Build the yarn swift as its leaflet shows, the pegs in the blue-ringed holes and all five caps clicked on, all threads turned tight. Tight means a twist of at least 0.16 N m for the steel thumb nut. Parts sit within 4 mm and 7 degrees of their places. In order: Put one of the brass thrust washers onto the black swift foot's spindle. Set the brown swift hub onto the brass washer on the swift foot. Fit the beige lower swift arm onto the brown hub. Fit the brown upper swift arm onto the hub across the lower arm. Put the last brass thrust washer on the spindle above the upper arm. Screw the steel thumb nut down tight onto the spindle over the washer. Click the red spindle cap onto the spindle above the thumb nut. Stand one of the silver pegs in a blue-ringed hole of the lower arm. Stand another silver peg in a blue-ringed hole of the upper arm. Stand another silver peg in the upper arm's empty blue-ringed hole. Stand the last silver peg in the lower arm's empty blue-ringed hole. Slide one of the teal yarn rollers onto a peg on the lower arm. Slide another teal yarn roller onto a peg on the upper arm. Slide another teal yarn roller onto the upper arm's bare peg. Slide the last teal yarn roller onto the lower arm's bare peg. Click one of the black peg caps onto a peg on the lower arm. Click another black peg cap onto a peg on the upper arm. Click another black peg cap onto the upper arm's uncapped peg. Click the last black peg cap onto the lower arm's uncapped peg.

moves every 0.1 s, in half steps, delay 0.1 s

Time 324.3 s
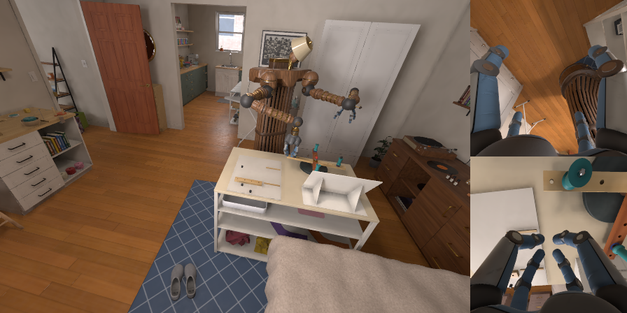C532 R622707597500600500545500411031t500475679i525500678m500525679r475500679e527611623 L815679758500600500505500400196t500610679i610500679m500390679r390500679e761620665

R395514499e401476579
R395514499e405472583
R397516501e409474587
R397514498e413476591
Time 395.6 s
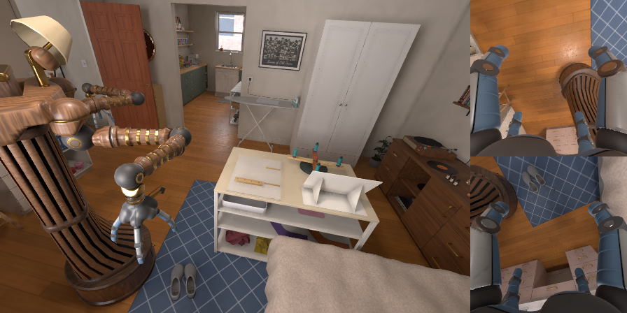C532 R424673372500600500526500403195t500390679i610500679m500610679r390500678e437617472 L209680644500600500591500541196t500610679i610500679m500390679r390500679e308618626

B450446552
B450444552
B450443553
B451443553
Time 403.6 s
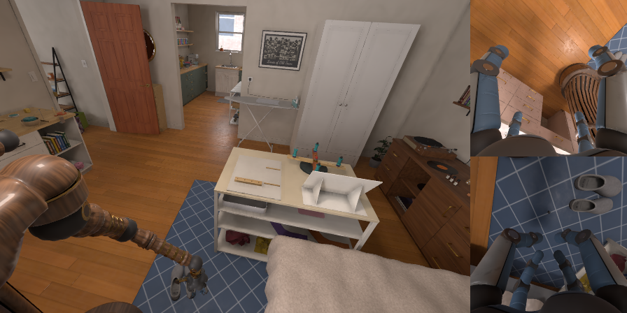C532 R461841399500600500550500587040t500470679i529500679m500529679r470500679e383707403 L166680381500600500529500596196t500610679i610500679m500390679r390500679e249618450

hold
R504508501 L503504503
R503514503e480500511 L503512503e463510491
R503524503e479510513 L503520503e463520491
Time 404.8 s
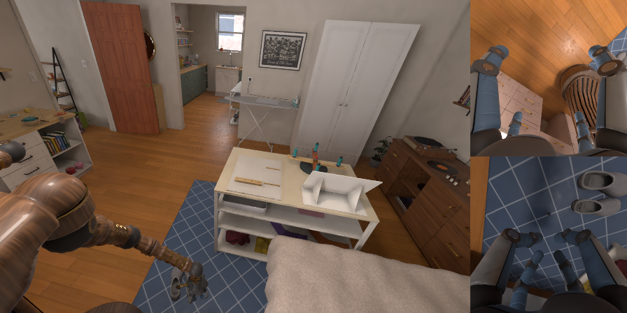C532 R461859399500600500550500587040t500470679i529500679m500529679r470500679e385724403 L166697381500600500529500596196t500610679i610500679m500390679r390500679e249637450

R503544503e477534508 L503540503e465540493
R503550503e480536506 L503546503e466544491
R503548503e479536507 L503544503e466544491
R503546503e477536508 L503542503e466544491
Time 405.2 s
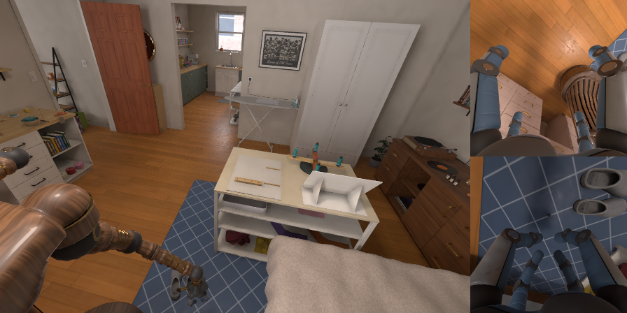C532 R461868399500600500550500587040t500470679i529500679m500529679r470500679e384734403 L166707381500600500529500596196t500610679i610500679m500390679r390500679e249646450

R501546501e477536508 L503542503e466544491
R501548501e480536506 L501546501e466546491
R503546503e480534506 L501542501e466542491
R504544501e480534508 L503540503e468540493
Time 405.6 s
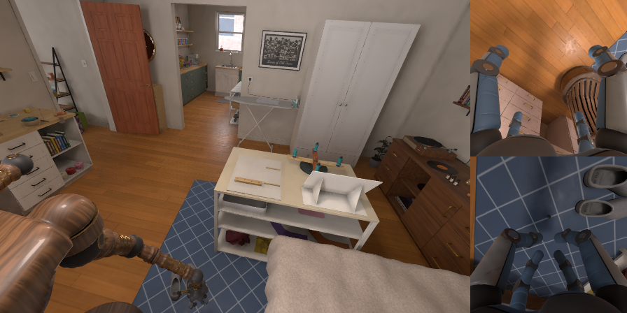C532 R461878399500600500550500587040t500470679i529500679m500529679r470500679e384743403 L166716381500600500529500596196t500610679i610500679m500390679r390500679e248655450

R503548500e480536508 L503542503e468542493
R501550501e480538506 L503546503e468546493
R501548501e480536506 L501544504e468546493
R503548503e480536506 L501544504e468544493
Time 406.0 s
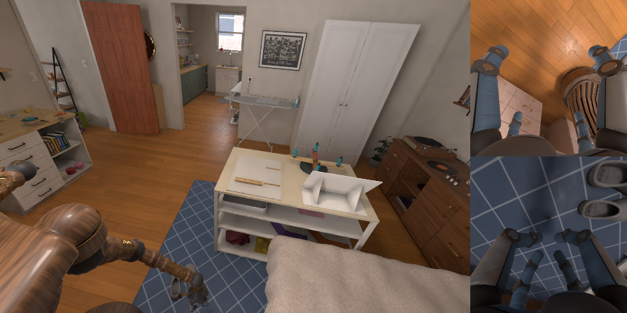C532 R461887399500600500550500587040t500470679i529500679m500529679r470500679e384752403 L166725381500600500529500596196t500610679i610500679m500390679r390500679e248665450

R503550503e482536507 L501546501e468544493
R501546501e480536508 L501544501e468544493
R501546501e479536507 L503542503e469544491
R501546501e480536506 L503542503e470544493
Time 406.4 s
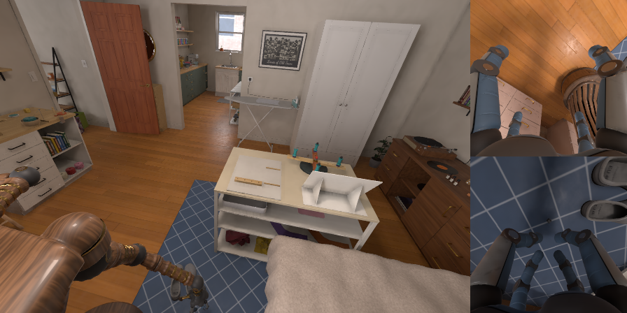C532 R461896399500600500550500587040t500470679i529500679m500529679r470500679e384762403 L166735381500600500529500596196t500610679i610500679m500390679r390500679e248674450

R501548501e483536506 L503544503e470544493
R503546503e482534507 L501542501e470542493
R504546501e482534507 L501542501e470542493
R501546501e482536507 L501542501e470542493
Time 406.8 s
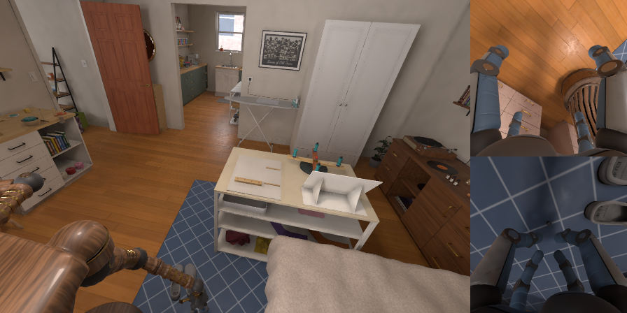C532 R461906399500600500550500587040t500470679i529500679m500529679r470500679e384771403 L166744381500600500529500596196t500610679i610500679m500390679r390500679e248683450

R501548501e482536507 L503544503e470544493
R501548501e483536506 L503544503e470546493
R501544501e482534507 L503542503e470542493
R501544501e483534508 L501542501e470542493
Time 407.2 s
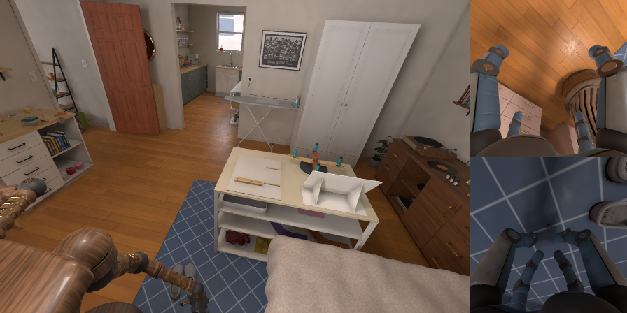C532 R461915399500600500550500587040t500470679i529500679m500529679r470500679e384780403 L166753381500600500529500596196t500610679i610500679m500390679r390500679e248692450

R501546501e484536507 L501542501e470542493
R501544501e482534507 L501538501e472540494
R501538501e480532511 L503532503e472536494
R501530501e479524513 L503526503e472530494
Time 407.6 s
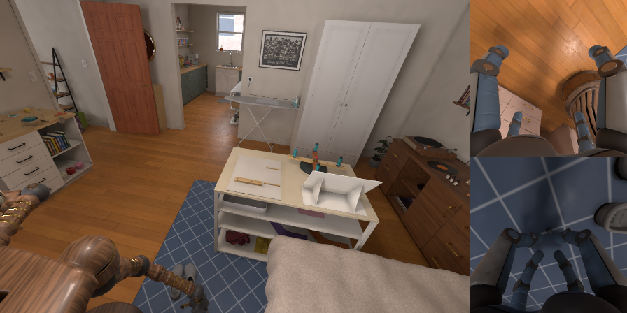C532 R461923399500600500550500587040t500470679i529500679m500529679r470500679e383789403 L166761381500600500529500596196t500610679i610500679m500390679r390500679e248701450

R501522501e482514510 L501520501e472522494
R501514501 L501512501
hold
hold
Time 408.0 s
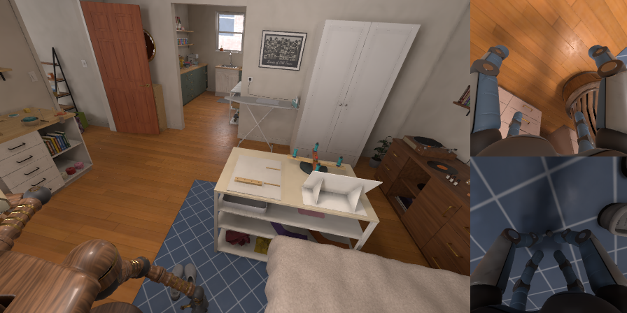C532 R461926399500600500550500587040t500470679i529500679m500529679r470500679e383791404 L166765381500600500529500596196t500610679i610500679m500390679r390500679e248703450

hold
R501518501t500502500i498500500m500498500r502500500
R503530503t500502499i497500499m500497499r503500499
R503542503500498500500t500506497i491500496m500491496r509500496
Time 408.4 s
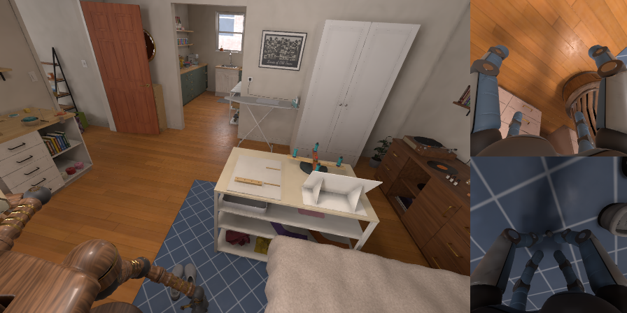C532 R461928399500600500550500587038t500471679i529500679m500529679r471500679e385793402 L166765381500600500529500596196t500610679i610500679m500390679r390500679e248703450

R501548501t500501499i498500499m500498499r501500499
R501548501t500504499i494500498m500494498r506500498
R501540501t500507498i490500496m500490496r510500496
R501532501t500509496i487500494m500487494r513500494
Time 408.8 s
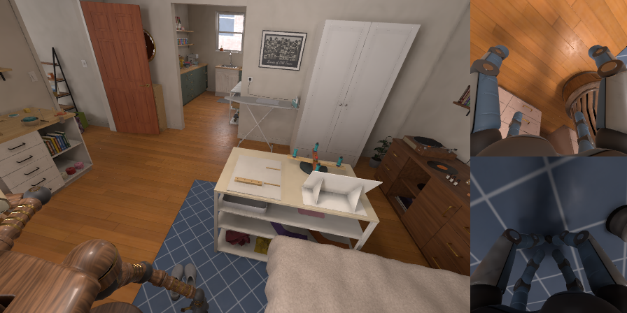C532 R461937399500600500549501587027t500476677i522500676m500522676r477500676e390796397 L166765381500600500529500596196t500610679i610500679m500390679r390500679e248703450

R501526501t500496502i505500503m500505503r495500503 L500502503
R503522503t500493504i511500506m500511506r490500506
R503516503
R501512501i505500502
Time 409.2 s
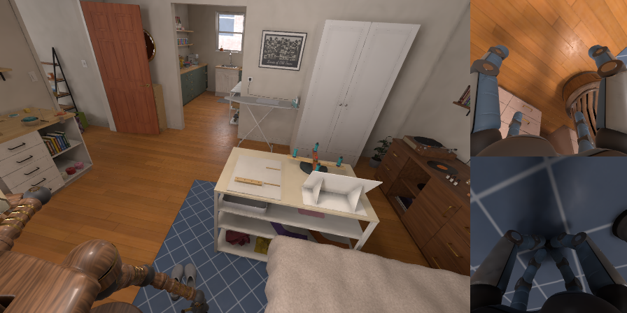C532 R461941399500600500549500587029t500475678i523500678m500524678r476500678e392797395 L166765381500600500529500596196t500610679i610500679m500390679r390500679e248703450

Rr498500500e483494514
hold
hold
hold
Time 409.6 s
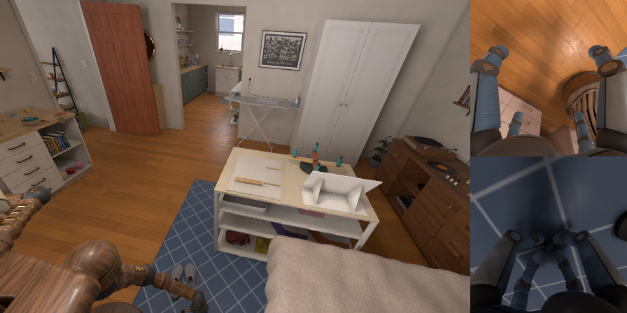C532 R461942399500600500549500587033t500474679i526500679m500526679r474500679e392797396 L166765381500600500529500596196t500610679i610500679m500390679r390500679e248704450

hold
R504508501
hold
R503508500
hold
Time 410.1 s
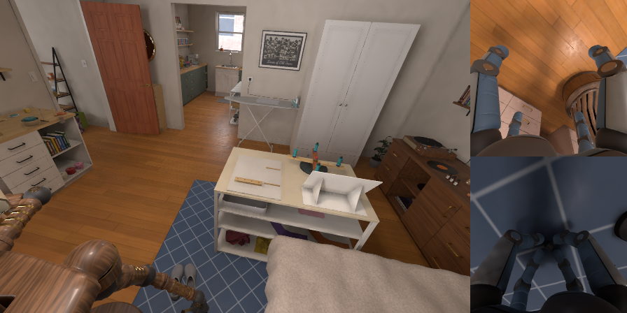C532 R461942399500600500549500587033t500474679i526500679m500526679r474500679e393797396 L166765381500600500529500596196t500610679i610500679m500390679r390500679e248704450

hold
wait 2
R503508503
R503510503
R503510500
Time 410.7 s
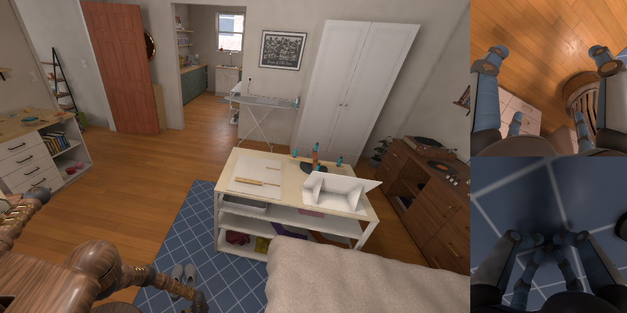C532 R461943399500600500549500587033t500474679i526500679m500526679r474500679e394797395 L166765381500600500529500596196t500610679i610500679m500390679r390500679e248704450

R503510500
R501512501
R501506501
hold
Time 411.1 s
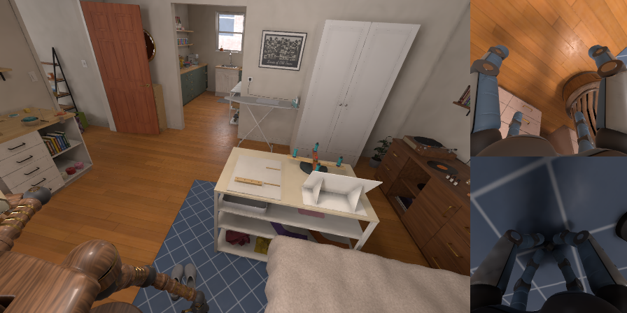C532 R461943399500600500549500587033t500474679i526500679m500526679r474500679e394797395 L166765381500600500529500596196t500610679i610500679m500390679r390500679e248704450

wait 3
Rm500501500
Rt500503500i497500500m500497500r502500500
R499506501t500505500i495500500m500495500r504500500
R497506500t500505500i495500500m500495500r504500500
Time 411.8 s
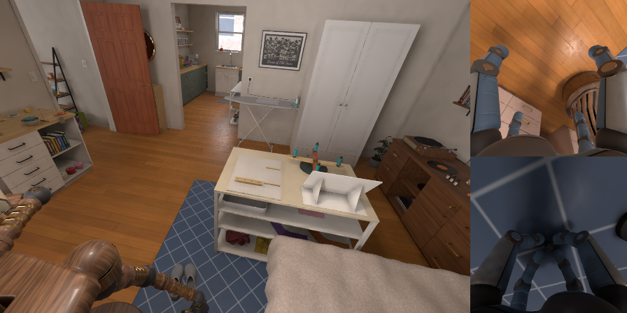C532 R461943399500600500549500587028t500477679i524500679m500524679r475500679e393797395 L166765381500600500529500596196t500610679i610500679m500390679r390500679e248704450

Rt500505500i494500500m500494500r505500500
R501506501t500505500i495500500m500495500r505500500
Rt500505500i494500500m500494500r505500500
Rt500505500i494500500m500494500r505500500
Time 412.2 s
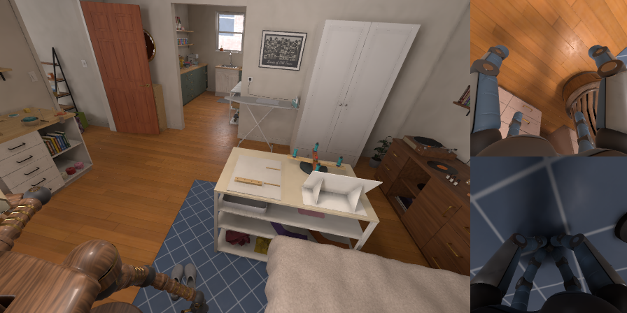C532 R460943399500600500549500587016t500483679i518500679m500518679r481500679e393797395 L166765381500600500529500596196t500610679i610500679m500390679r390500679e248704450

Rt500500499i494500500m500499500r505500500
Rt500503498i496500497m500495497r503500498
Rt500508495i490500493m500489493r510500494
Rt500513494i484500490m500482490r516500490
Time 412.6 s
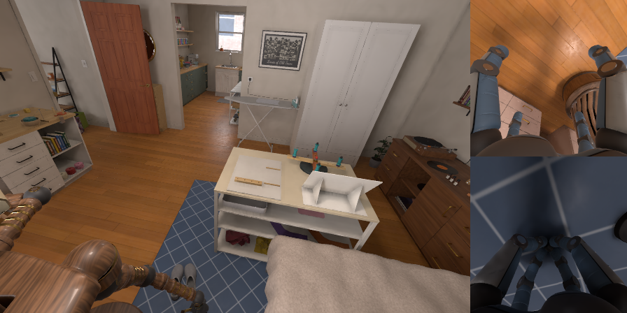C532 R460943399500600500549500587013t500483679i515500679m500516679r482500679e393797395 L166765381500600500529500596196t500610679i610500679m500390679r390500679e248704450

Rt500513493i482500489m500482489r518500489
R503504503i483500490m500482490r517500490
R503488503
R501470501
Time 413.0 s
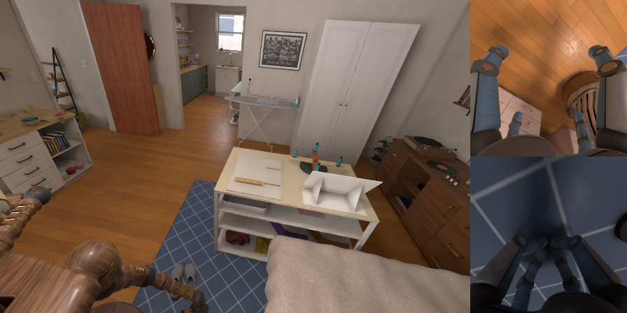C532 R461941399500600500549500587012t500484679i515500678m500516679r483500678e392797396 L166765381500600500529500596196t500610679i610500679m500390679r390500679e248704450

R501446501
R501426501e436468546
R500410503e435460553
R500402503e437456553
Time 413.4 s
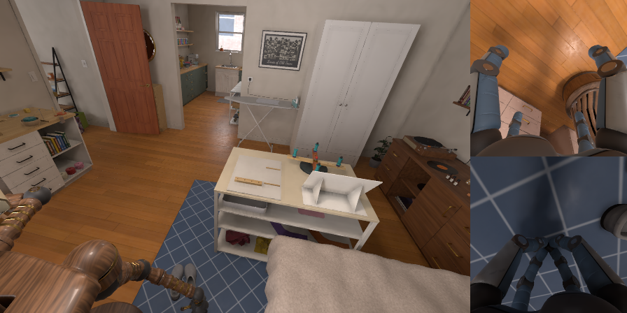C532 R461925399501600501549499587012t500484679i515500678m500516679r483500678e381791404 L166765381500600500529500596196t500610679i610500679m500390679r390500679e248704450

R501396501e442456549
R504396501e449456545
R507396504e456456541
R510396504e463458539
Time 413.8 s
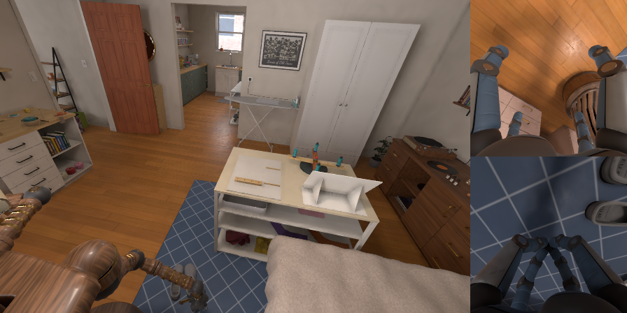C532 R461901400501600501549499587012t500484679i515500678m500516679r483500678e372783413 L166765381500600500529500596196t500610679i610500679m500390679r390500679e248704450

R513394507e467458538
R514394509e473460535
R517396509m501482490r516499491e480462534
R520396509e486464534
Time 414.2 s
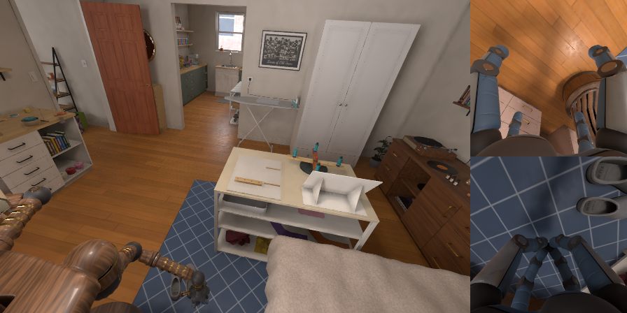C532 R464877401501600500549499587012t500484679i515500678m500516679r483500678e369776420 L166765381500600500529500596196t500610679i610500679m500390679r390500679e248704450

R524396510e491464531
R525396514e497464531
R528398514e503466531
R530398516e507468533
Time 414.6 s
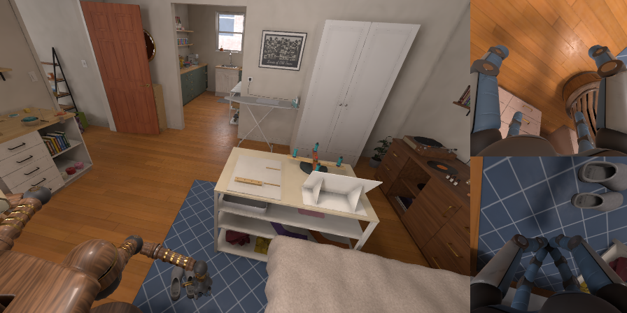C532 R469853403500600500549499587012t500484679i515500678m500515679r483500678e370770426 L166765381500600500529500596196t500610679i610500679m500390679r390500679e248704450

R534398514e514468531
R535400519e520466531
R538402519e525464531
R541402519e530462533
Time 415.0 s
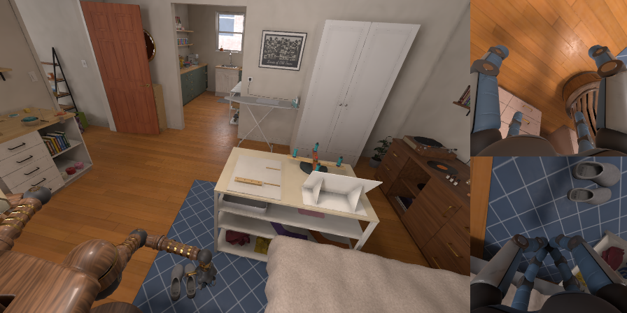C532 R475830407500600500549500587012t500484679i515500678m500515679r483500678e377763433 L166765381500600500529500596196t500610679i610500679m500390679r390500679e248703450

R542406520e535462533
R542412520e535458533
R538426519e531434543
R534440517e524426544
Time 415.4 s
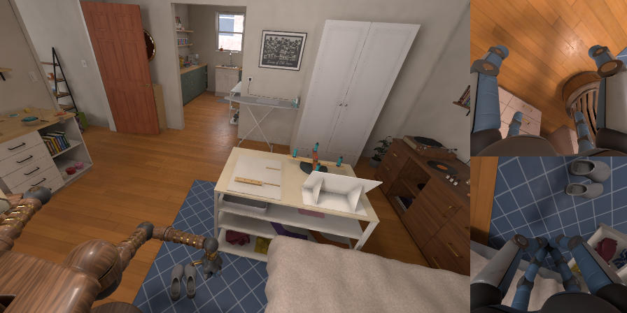C532 R483811410500600500549500587012t500484679i515500678m500515679r483500678e387753440 L166765381500600500529500596196t500610679i610500679m500390679r390500679e247703450

R527456513i483499491r516498491e517450528
R520470509
R511486506
hold
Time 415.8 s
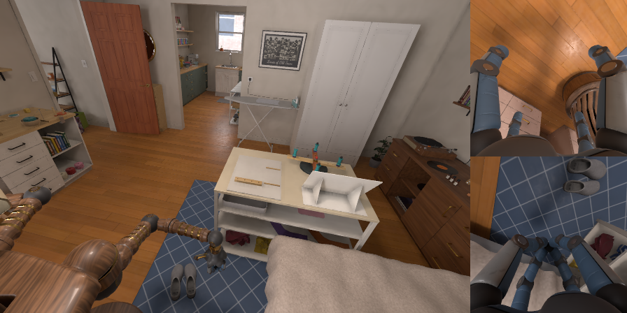C532 R487803412500600500549500587012t500484679i515500679m500515679r483500678e392747444 L166765381500600500529500596196t500610679i610500679m500390679r390500679e247704450

hold
hold
R503502503 L501498501
R503494503e486484503 L501492501e475492494
R501486501e484476501 L501484501e475482494
